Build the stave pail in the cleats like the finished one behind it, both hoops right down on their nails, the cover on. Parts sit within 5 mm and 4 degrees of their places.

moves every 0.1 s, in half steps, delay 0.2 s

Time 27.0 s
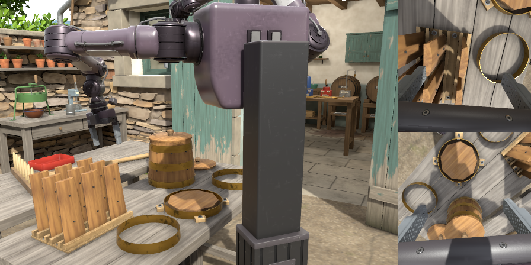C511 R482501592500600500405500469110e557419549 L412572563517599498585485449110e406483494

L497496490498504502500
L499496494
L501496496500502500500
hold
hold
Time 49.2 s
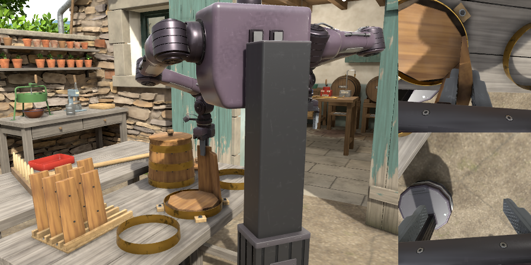C511 R616571620499600500596501526110e653479559 L505596611500599510554491584016e455503555

L499508496
L499508496
L499508496
L497508496
L497508496
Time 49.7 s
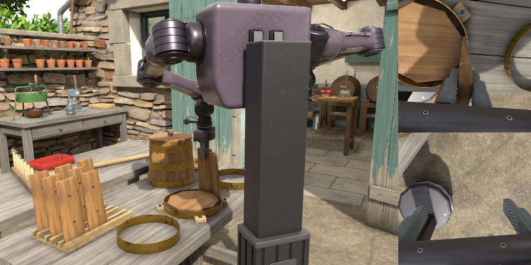C511 R616571620499600500596501526110e653479559 L506599612500599510554491584016e456505555

hold
L499502496
hold
hold
L498498498
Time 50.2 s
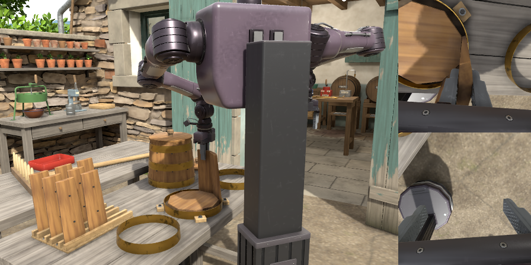C511 R616571620499600500596501527110e653479559 L506601612500599510554491584016e457505554

hold
hold
L499498496
hold
hold
hold
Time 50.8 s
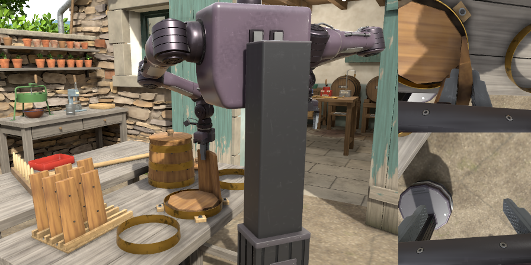C511 R616571620499600500596501527110e653479559 L506601612500599510554491584016e457505555

hold
hold
L497498496500500500524
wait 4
L500498498
L500492498
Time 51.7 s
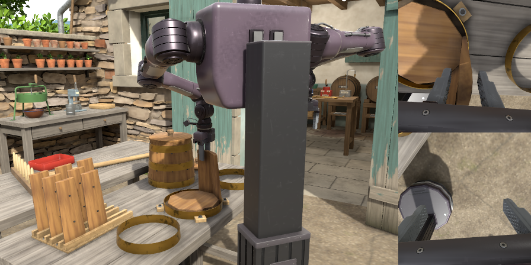C511 R616571620499600500596501526110e653479559 L505601611500599510554491584040e457505554

L499484494
L499462492
L499432490
L498420488e487450508
L496426488e491444509
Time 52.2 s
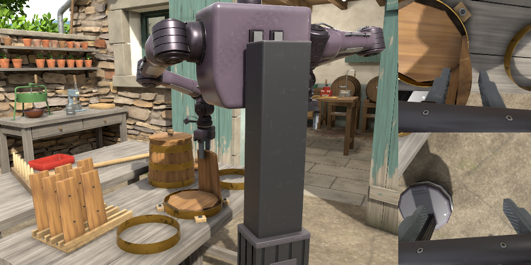C511 R616571620499600500596501526110e653479559 L506597611500599510554491584040e455504555

L487450484498496500500e488452504
L472478476498488500500e479462497
L446496464496478501500e461472484
L419500448494468503500e443482470
L401502434494460503500e431476460
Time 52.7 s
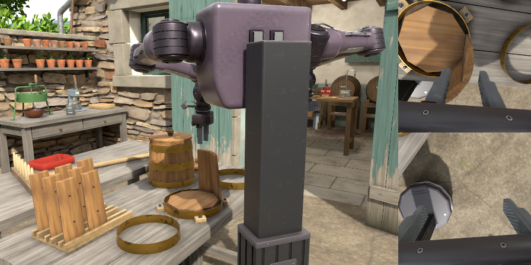C511 R616571620499600500596501526110e653479559 L501581607499600509548492587040e446489553

L396504429494458501500e430482454
L396502429494456501500e429496442
L398502426492456501500e434488439
L396502429492456501500e440478438
L396502431492456501500e445488431
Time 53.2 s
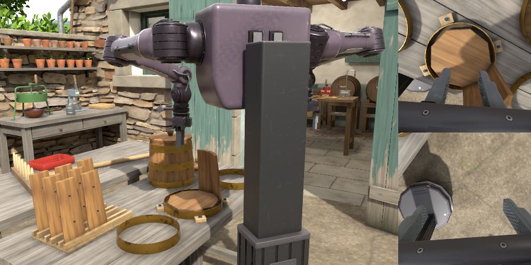C511 R616570620499600500596501527110e653480559 L477582591496600504515497599040e429486542

L396502429494456499500e443496420
L396504427494458499500
L396504429494458499500
L398504428493456497500
L398502428493456497500
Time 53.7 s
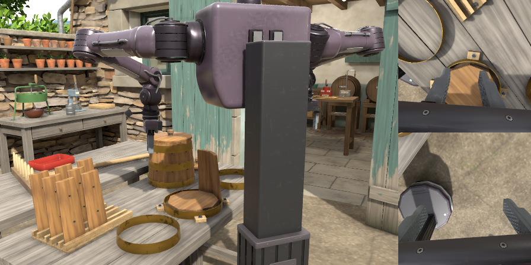C511 R616571619499600500596501526110e653479559 L445583570496600494469504595040e411483514

L400502430493456497500
L400502430493456497500e487498429
L400502430495458497500e492496432
L408502437495462497500
L421502445495466497500
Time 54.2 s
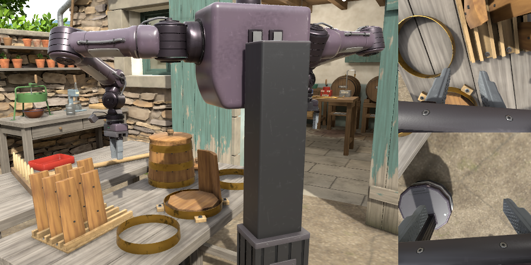C511 R616570619499600500596501526110e652479559 L420584553503599489435511576040e406484495

L443502460498474498500
L466502477500484498500
L484506488
L497510494498498500500
L502508498
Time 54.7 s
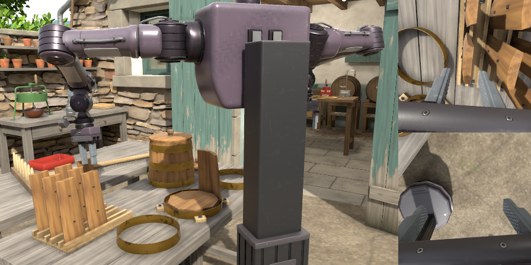C511 R616570619500600500596501526110e652479559 L400585540510599488417515554040e405484483

L502504500
hold
hold
hold
hold
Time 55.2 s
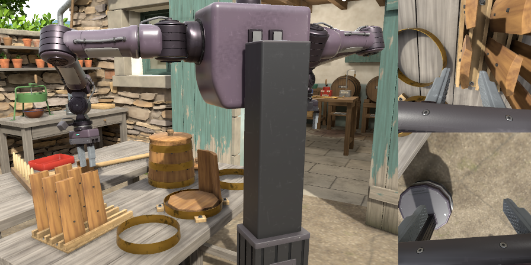C511 R616570619500600500596501527110e652479559 L400587540510599487417515553040e405485484

hold
L502498500
hold
L502498500
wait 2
L501508496
L503520495
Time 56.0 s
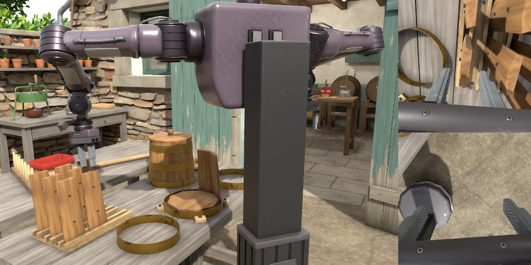C511 R616570619500600500596501526110e652479559 L400587540510599487417515553040e405485484

L505536493
L505548491
L505550491502502502500
L505544493
L503528493
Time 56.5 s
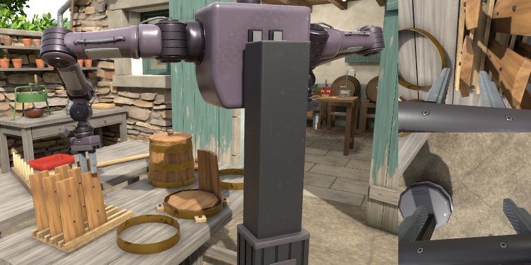C511 R616570619499600500596501526110e652479559 L401594539510599487417515553040e405486486

L501512496500500500460
L502504498
hold
hold
hold
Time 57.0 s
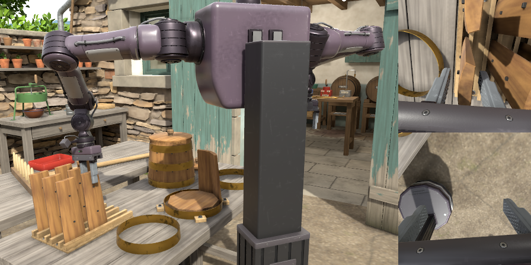C511 R616570619500600500596501527110e652479559 L401601538509599487417515554040e405488488

hold
L502496498
L500486500
L498470500
L494440503
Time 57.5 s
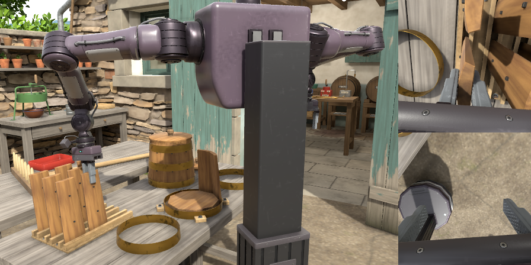C511 R616570619500600500596501526110e652479559 L401601538509599488417515554016e405488488

L493418505
L501422506
L517440506
L550466513e499490506
L580488518e499492518
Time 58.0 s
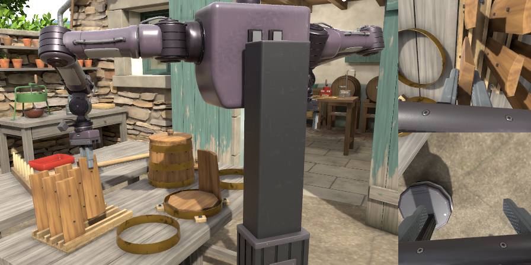C511 R616570619500600500596501527110e652479559 L400586540509599488417514554016e405485483

L588500521500498500500e496496527
L586502521
L591502529500496500500
L603504537502494500500
L612506542502492502500
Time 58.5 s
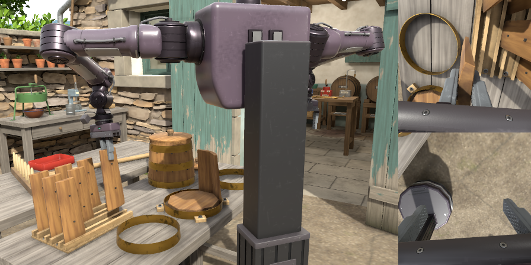C511 R616571620500600500596501526110e652479559 L420582545509599488417514554016e405484487

L616506543502492502500e512504591
L618504543502494502500
L616504543502492502500
L618506543500492500500
L616506543500492500500
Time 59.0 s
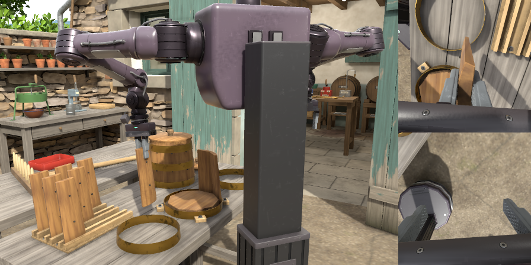C511 R616571620500600500596501526110e652480559 L450584557507599490413512548016e408485508

L614504543502492502500e562514602
L613504541502492502500e569514595
L611504540502494502500e576520586
L602506535502494500500e576516573
L585508528502494500500
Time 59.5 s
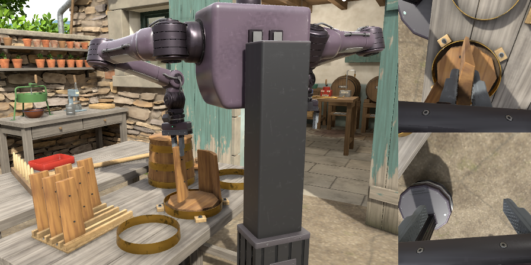C511 R616571620499600500596501527110e653479559 L483586569506599491410510542016e423490535

L568512522
L557516518
L551520515
L544518512
L535514507
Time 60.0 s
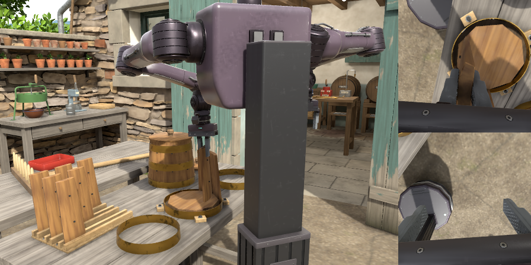C511 R616571620499600500596501526110e653480559 L506589577506599492408509538016e442495550

L523508503
L510502500
hold
hold
hold
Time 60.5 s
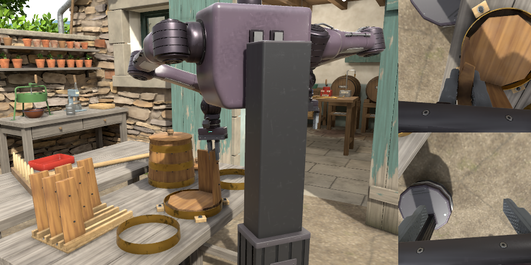C511 R616571620499600500596501526110e653480559 L515593580506599492408509538016e449498554

hold
hold
hold
L497498496
hold
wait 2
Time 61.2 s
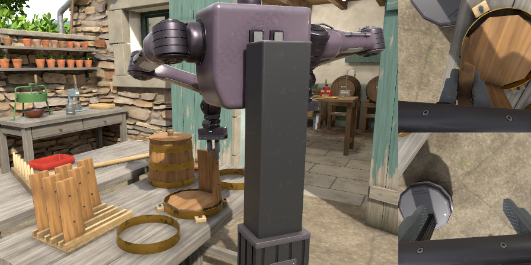C511 R616571620499600500596501526110e653480559 L515593580506599492408509538016e449498554

L497500496
L498504498
L498508500
L500508498
L500508498
L498508498
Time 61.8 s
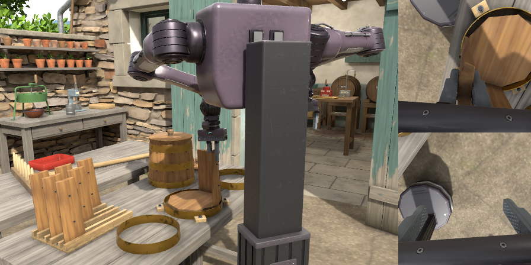C511 R616571620499600500596501526110e653480559 L515595580506599492408509538016e450499554

L497508496
L499508496
L499510496
L500510498
L500508498
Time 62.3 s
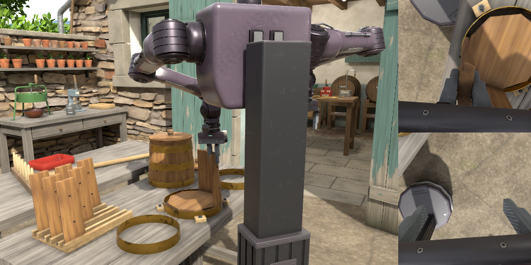C511 R616571620499600500596501526110e653480559 L515598580507599492408509538016e450500553

L499508496
L499508496
L500508498
L498504498
L497502496
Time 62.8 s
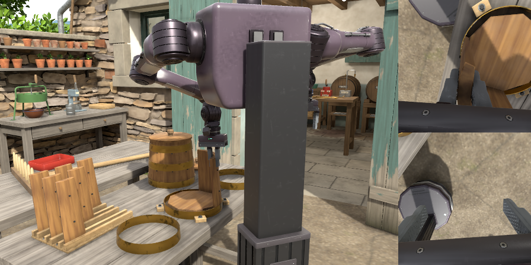C511 R616571620499600500596501527110e653480559 L515601580506599492408509538016e451502553

hold
hold
L498498498
hold
hold
hold
L499498496500500500524
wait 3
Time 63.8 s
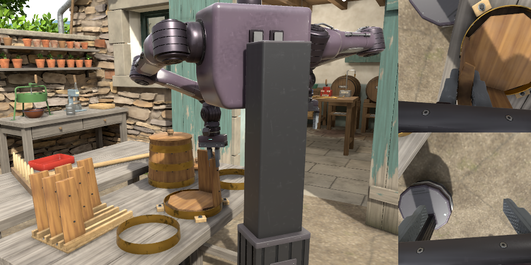C511 R616571620499600500596501527110e653480559 L515601580506599491408509538016e451502553

hold
hold
L498496498
L498486498
L496466499
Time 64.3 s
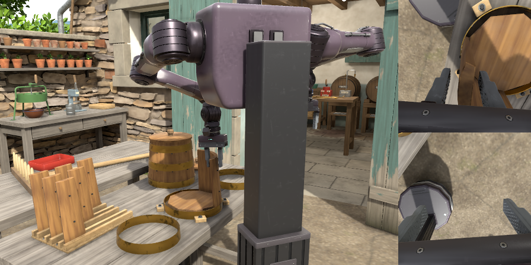C511 R616571620499600500596501527110e653480559 L515601580506599491408509538040e451502553

L494436501
L494420503e493440509
L492426503e500424512
L486446502500506502500e501432508
L469472499500520502500e494456501
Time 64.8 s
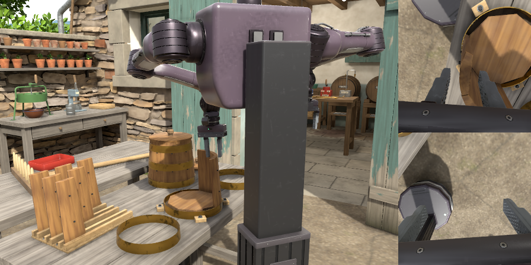C511 R616571620499600500596501526110e653480559 L514588581507599492408509538040e449494554

L445492496502538502500
L413500497503558504500
L390504496503574504500
L382502496505582503500
L380502496505584503500
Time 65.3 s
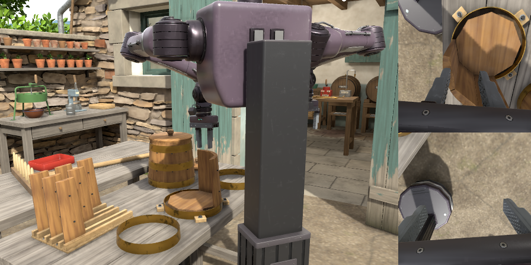C511 R616571620499600499596501526110e652479559 L502581582502600492422506563040e443482552

L382500498507584503500
L382500498507584503500
L382502498506586501500
L383502500506586499500e445494431
L384502497506584499500e451498431
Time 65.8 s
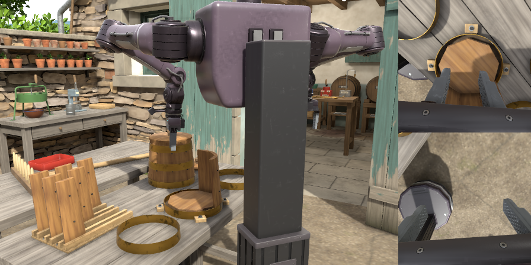C511 R616571620499600500596501526110e652479559 L469582582495600499491501600040e427473539

L384502497506584499500
L389502499506584497500
L392502496504582497500e474506451
L392502496504580497500e474522451
L390502496503582495500e480534463
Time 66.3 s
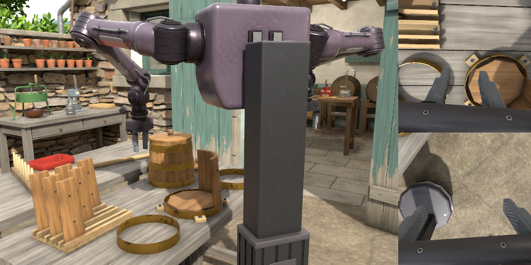C511 R616570619499600500596501526110e653480559 L434583582500600507571495570040e413472517

L388502495503584495500e489534481
L386502493501586494500e499526508
L388504493499584494500e514522540
L394502494499582496500e523518561
L406500494499572496500e533524574
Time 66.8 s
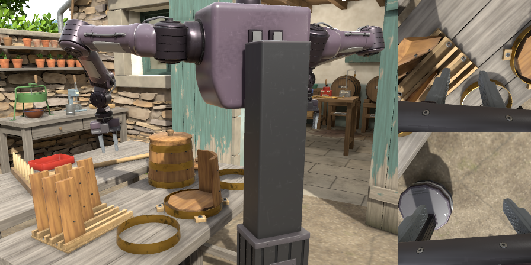C511 R616570619499600500596501526110e653479559 L406584581510599506599489507040e410478512

L422500496500558498500e540538575
L449500496500538500500e535538559
L475500496500522500500e528530540
L489506496e520524525
L497510494e515522516
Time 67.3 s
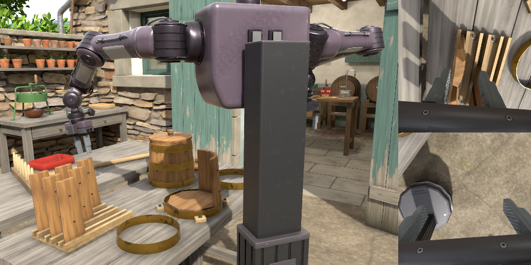C511 R616571620500600500596501526110e653479559 L383585581515599497585485450040e418486528

hold
L501502496
hold
hold
hold
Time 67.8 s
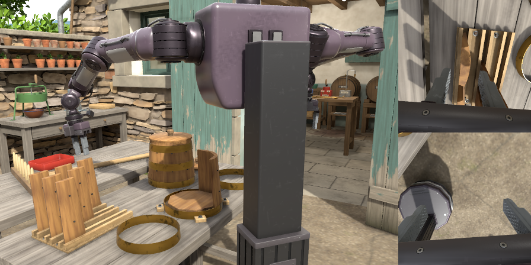C511 R616570619499600500596501527110e653480559 L381587581515599496583485447040e420489531

hold
L505496495
hold
hold
hold
L503508495
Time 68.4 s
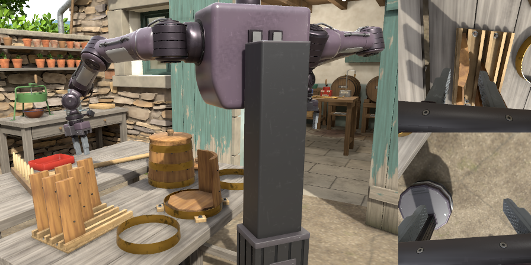C511 R616570619499600500596501527110e653480559 L382586581515599496583485447040e419488530

L505520495
L507536495
L509548495
L511550494
L509544495
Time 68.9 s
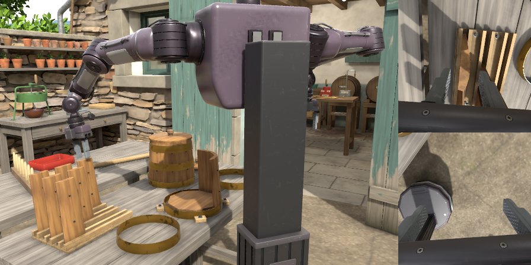C511 R616570619499600500596501526110e653480559 L382591581515599496583485447040e420491531

L505528495
L505512495502502500460
L503502495
L501500494500500500500
L501498496
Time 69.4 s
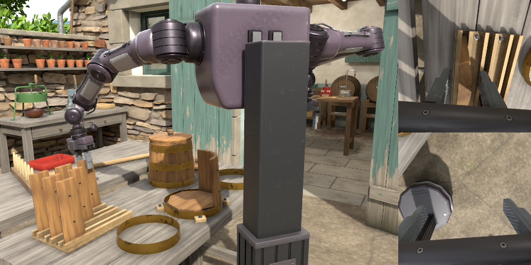C511 R616571620499600500596501527110e653480559 L384601580515599496583485446040e422498532

hold
hold
L503496495
L501486496
L500472498
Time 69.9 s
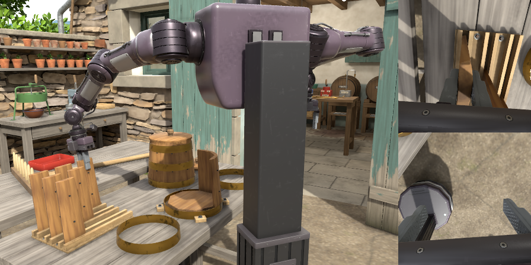C511 R616570620499600500596501526110e653480559 L384601580515599496583485446016e423499533

L496444499
L492420501
L494420501
L502436500500496500500
L519464503500486500500
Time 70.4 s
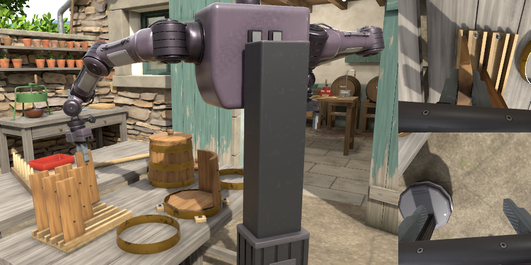C511 R616570620500600500596501526110e653480559 L382590581515599496583485446016e420491531

L540488510500472500500
L571502517500452500500
L597502526500434500500
L610500530502424502500
L614502531502422502500
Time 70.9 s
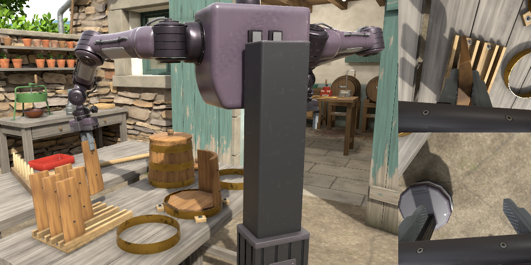C511 R616571620499600500596501526110e653480559 L391583585515599500593486466016e415484524

L616504531500420500500
L614504533500418500500
L616504533498418500500
L614506531498418500500
L614506531498420500500e533520556
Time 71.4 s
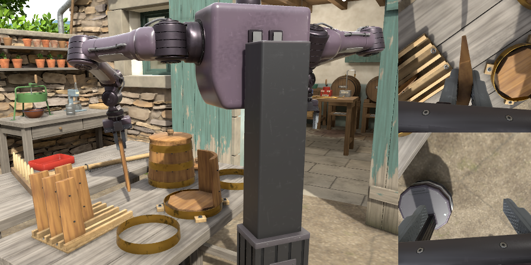C511 R616570619499600500596501526110e653480559 L422584594509599510592488538016e412489517

L614504529498420500500e542520564
L613502527498418500500e553524571
L611504526498418500500e564528573
L603506525498426500500e570516572
L595506524500436500500e574494572
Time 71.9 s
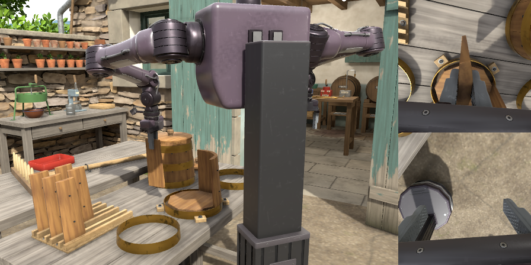C511 R616570620499600500596501526110e653479559 L457586603498599511531490595016e425497536

L576508521500454500500e568486561
L560512519500474498500
L549514519
L547518517502498500500
L539516514
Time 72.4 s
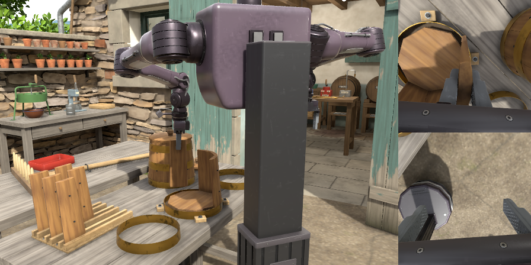C511 R616571620499600500596501526110e653480559 L478589610494599508489492599016e439496548

L530512512500500500500
L519506507
L508502501
hold
L497498496
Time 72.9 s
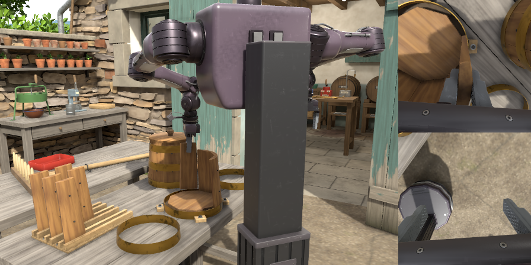C511 R616571620499600500596501527110e653480559 L488593614494599508488492599016e450499553

hold
hold
L499498496500498500500
hold
L500498498
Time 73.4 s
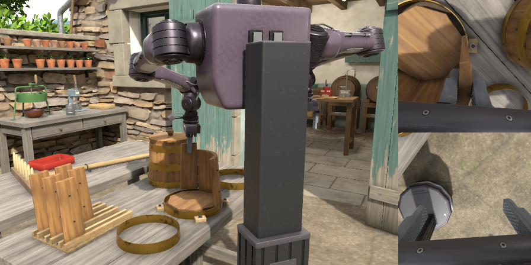C511 R616571620499600500596501527110e653480559 L488593614494599508488491599016e450499554

L502502498
L504506497
L504508497502502498500
L502508498
L497508496
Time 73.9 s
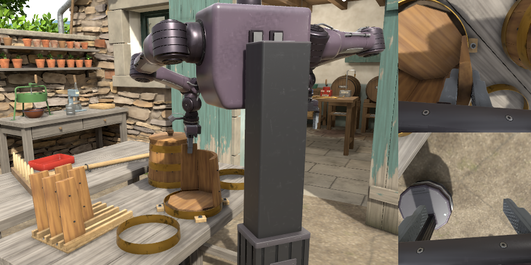C511 R616571620499600500596501526110e653480559 L489594615494600508487492599016e451500554

L499508496
L499508496
L499508496
L499508496
L499508496498498500500
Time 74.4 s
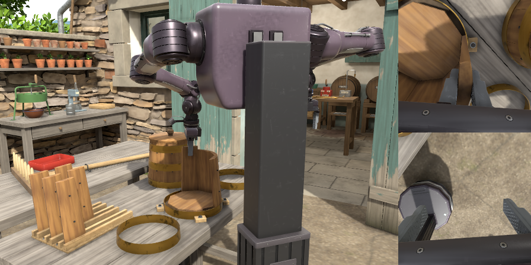C511 R616571620499600500596501527110e653480559 L489597615495599509488490599016e451501553

L499510496
L497510496
L497508496
L499504496
hold
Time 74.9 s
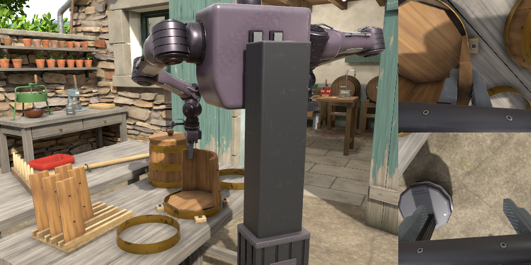C511 R616571620499600500596501526110e653480559 L489601615494599508487491599016e453503554

hold
hold
L498498498
hold
L499498496500500500500
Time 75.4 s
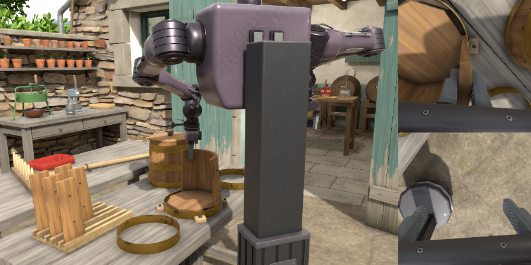C511 R616571620499600500596501526110e653480559 L489601615494599508487491599016e453503554

hold
hold
hold
L497498496500500500524
hold
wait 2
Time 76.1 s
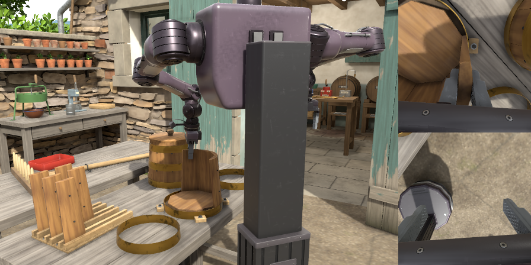C511 R616571620499600500596501527110e653480559 L489601615494599508487491599016e453503554

hold
hold
hold
L499490496
L501476494
L503450491
